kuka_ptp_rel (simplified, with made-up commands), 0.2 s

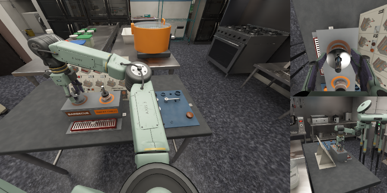R joints -20 105 -79 78 -77 103 -9, 508 500 963, 0 0 -100, 94 33 0, 69. Torso joints 601. Base. Camera 235 25 1335, 69 22 -69, 30 -95 0

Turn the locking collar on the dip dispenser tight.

PTP_REL {A1 0.10, A2 0.39, A3 -0.34, A4 0.00, A5 0.45, A6 -0.32, A7 -23.82}
SET_torso({t1 -1.9})
